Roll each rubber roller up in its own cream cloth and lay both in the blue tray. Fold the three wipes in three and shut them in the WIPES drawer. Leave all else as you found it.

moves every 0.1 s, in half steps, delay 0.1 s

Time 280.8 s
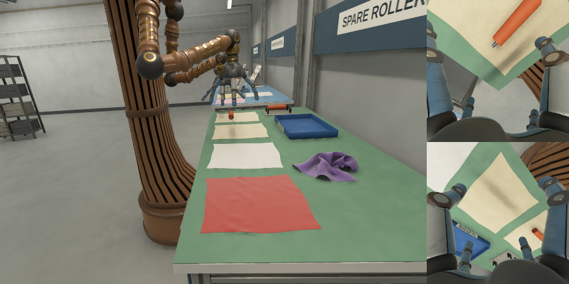C520 R521546534500600500505500600185t500398680i624500672m500603680r376500672e436499478 L509566644500600500494500400196t500610679i646500658m500390679r354500657e414525674

Rt500495499i508500494r492500494
Rt500498499i505500496r495500496
Rt500506500m500498500 Lt500497500m500503500
R496498506t500512500m500492500 Lt500491500m500509500
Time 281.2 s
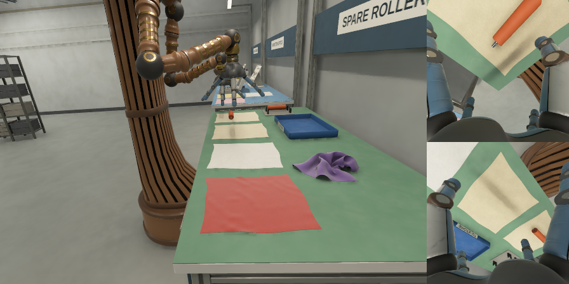C520 R521546534500600500505500600195t500389679i645500658m500609679r355500658e436499478 L509566644500600500494500400196t500610679i646500658m500390679r354500657e414525674

R495500510t500512500m500489500 L496500502t500488500m500511500
R493500512t500510500m500489500 L494502502t500489500m500511500
R493500512t500506500m500490500 L494502502t500492500m500511500
R493500514t500505500m500490500 L494500502t500495500m500511500
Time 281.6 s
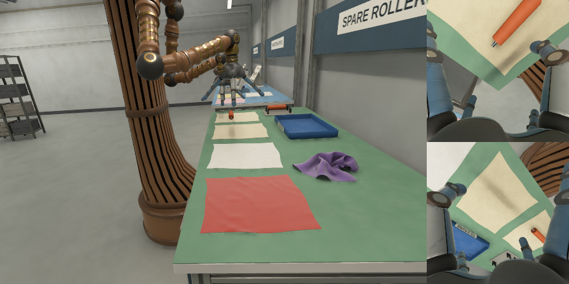C520 R521547535500600500505500600175t500403679i646500657m500598679r354500657e436499479 L509566644500600500494500400177t500598679i646500658m500402679r354500657e414525675

R491500517t500505500m500490500 L494500500t500495500m500511500
R491500519t500506500m500490500 L494502500t500494500m500511500
R491502521t500507500m500489500 L494502500t500493500m500511500
R489504523t500507500m500489500 L492502502t500492500m500511500
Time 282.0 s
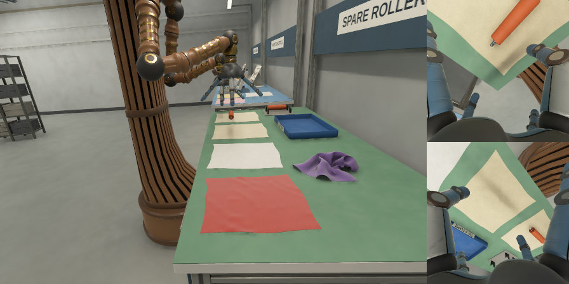C520 R519547538500600500505500600159t500409679i646500657m500588679r354500657e436500480 L508566643500600500494500400159t500592679i646500658m500413679r354500657e413525675

R487504523t500507500m500489500 L492504502t500492500m500511500
R487504523t500507500m500489500 L492504500t500492500m500511500
R487504525t500508500m500489500 L492504500t500492500m500511500
R487504527t500508500m500488500 L492504500t500492500m500512500
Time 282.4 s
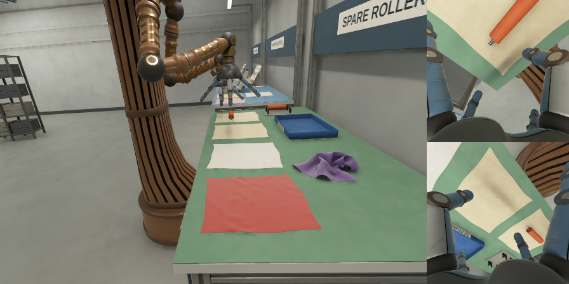C520 R517548543500600500505500600134t500419679i646500657m500573679r354500657e436501482 L506567643499600500494500400133t500581679i646500658m500428679r354500657e411525675

R487506527t500508500m500488500 L492504500t500492500m500512500
R487508527t500508500m500488500 L490504501t500492500m500512500
R487506527t500511500m500487500 L490504501t500489500m500513500
R487506527t500512500m500487500 L492504500t500488500m500513500
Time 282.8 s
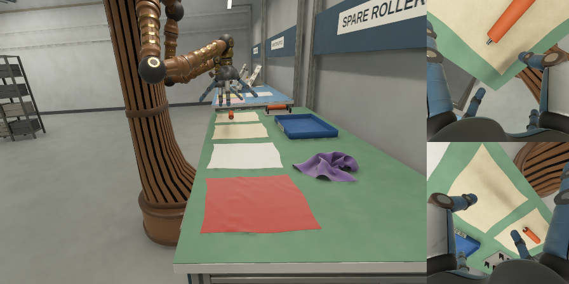C520 R515550547500600500505500600114t500428679i646500657m500561679r354500657e437503484 L505568643500600500494500400113t500572679i646500658m500440679r354500657e410524675

R487508525t500512500m500487500 L494504502t500488499m500513499
R489508525t500512500m500487500 L492504502t500487499m500513499
R487508525t500513500m500487500 L492504500t500487500m500513500
R487510527t500513499m500486499 L492504500t500488500m500512500
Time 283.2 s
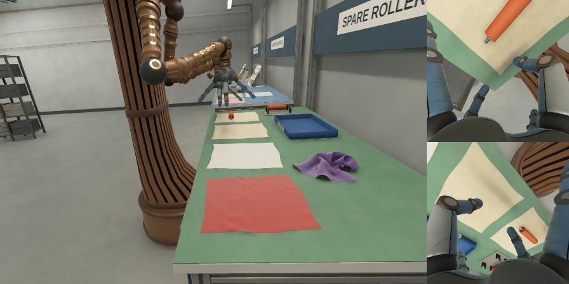C520 R512552553500600500505500600081t500444679i646500657m500544680r354500657e437505486 L504570643499600500494500400080t500556679i646500658m500457679r354500657e408524675

R487510527t500513499m500486499 L494506500t500488500m500512500
R487510525t500512500m500488500 L494506500t500488500m500511500
R489508523t500511500m500495500 L492504502t500488500m500506500
R489510525t500511501m500496500 L492504502t500488500m500504500
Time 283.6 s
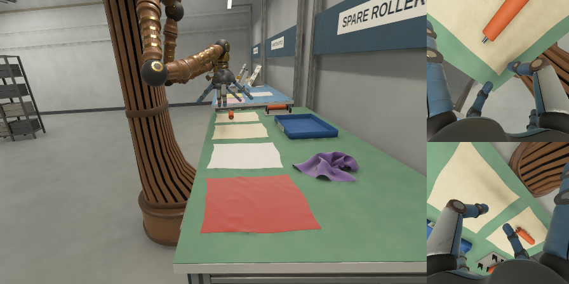C520 R510554558500600500505500600052t500458678i646500657m500530679r354500657e437506488 L503571643500600500494500400053t500542679i646500658m500469679r354500657e407524676

R489510525t500512500 L494504500t500491500
R489510523500502500500t500505497i498500502m500489495r502500502 L496504500t500497498i499500501m500508497r502500502
R487510523t500502500i499500500m500499500r501500500 L496506500500498498500t500498500i500500499m500501500r500499500
R489512523t500502500i500500499r500500499 L494506500t500499500i499500500m500502499
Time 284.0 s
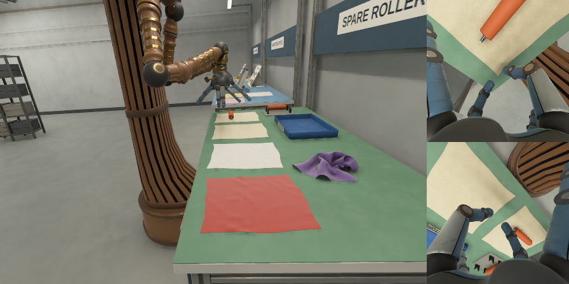C520 R508557563500600500505500600030t500473678i646500657m500523678r354500658e437508490 L501572642499600500494500400033t500528679i646500658m500476679r354500657e405523676

R489512525i501500499r499500499 L494504500t500493498i498500502m500507496r503500503
R489512525e508502506 L494504500t500499500i501500499m500498500r499500500
R491510523m500501500 L496506500t500499500m500501500
R491512521 L496506500t500497498i497500502m500504498r502500501
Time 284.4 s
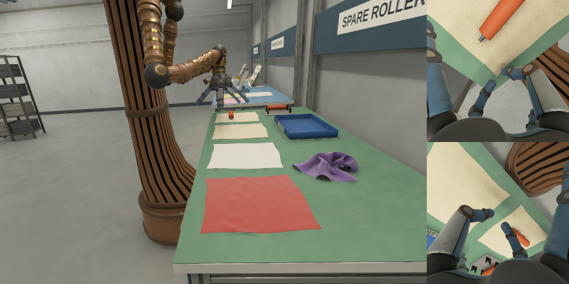C520 R506560568500600500506500600029t500475679i646500657m500524679r354500657e438509492 L501573642500600500494500400024t500524677i646500658m500481676r355500659e404523676

R489512523 L496506500t500492496i495500504m500513494r506500505
R489512523 L496506500t500500501i505500495m500496502r498500498
R489512523 L496506500t500503502i507500494m500496502r495500495
R489512521 L496506502t500505503i508500493m500489505r491500492
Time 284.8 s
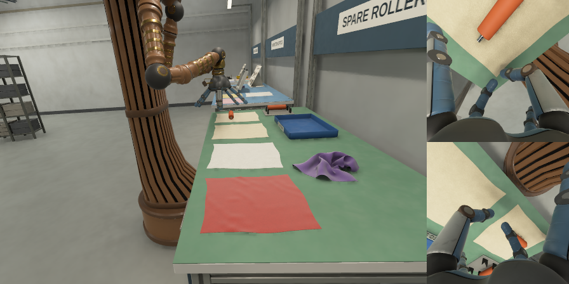C520 R504563573500600500506500600029t500475678i646500657m500524679r354500657e439510494 L500575642500600500495500400015t500520675i637500665m500486674r362500664e403523676

R491512521 L496506502i507500494r495500496
R491512521 L496506500r497500497
R491512521 L496506500r497500497
R491514521 L498506500
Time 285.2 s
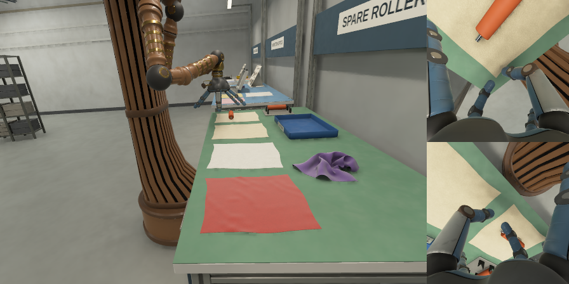C520 R502566577500600500506500600029t500475678i646500657m500524679r354500657e439512497 L500576642500600500495500400030t500525678i643500660m500476679r356500660e403522676

R491514521e491514521 L498506500
R491514521e483516527 L498506500
R491514519e485514525 L496506500
R491516521 L496506500
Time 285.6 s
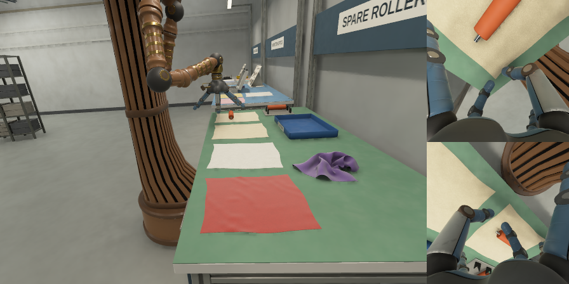C520 R501569581500600500506500600029t500475678i646500657m500524679r354500657e437514501 L500578642500600500495500400030t500525678i645500658m500476679r355500658e402522676

R493518518 L496506500
R491518519 L498506498
R491518519 L498508498
R493518518 L498508500
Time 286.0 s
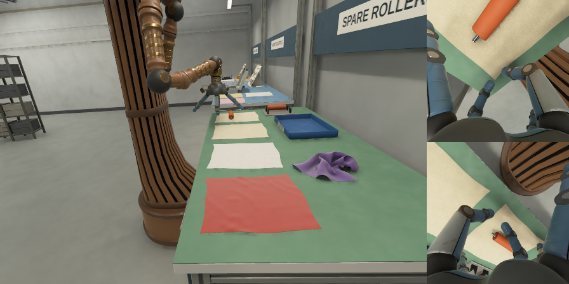C520 R499573585500600500506500600029t500475678i646500657m500524679r354500657e436516504 L499579641500600500495500400030t500525678i645500658m500476679r354500658e402522676

R493518516e489510519 L498506500
R493518516e483512523 L498504500
R495516514e485508521 L496504500
R495514514e493506514 L498506500
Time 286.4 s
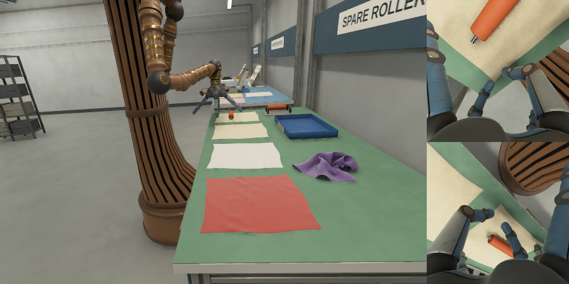C520 R498577589500600500506500600029t500475678i646500657m500524679r354500657e434518507 L499581641500600500495500400030t500525678i645500658m500476679r354500658e402522676

R495514512 L498506500
R495514510 L498504500
R495512510 L498504500
R494510508 L498504500
